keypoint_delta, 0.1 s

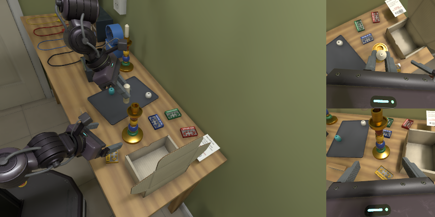R -93 565 356, 49 60 63, 79 0 -61, 103. L -44 457 462, 59 81 0, 0 0 -100, 19. Base. Camera 713, 13 74 66, 99 -17 0

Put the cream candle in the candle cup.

R499500501500500500500499500 L500500501499500504499500493 B500500500
